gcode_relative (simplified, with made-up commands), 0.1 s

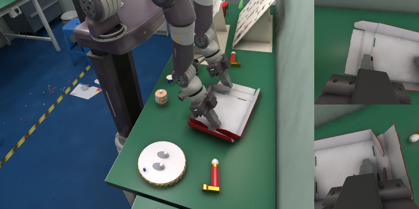R 483 -217 19, 56 -3 -83, -5 -100 0, 0. L 467 -17 36, 53 -7 -84, -6 -100 4, 0. Base. Camera 602 -740 661, -40 58 -71, 87 48 -11

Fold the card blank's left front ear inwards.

T1 G91 G1 X0.0 Y0.0 Z0.0 A0.0 B0.0 C0.0 S0.2
T2 G91 G1 X20.9 Y1.2 Z8.0 A-0.2 B-0.4 C0.0 S0.0
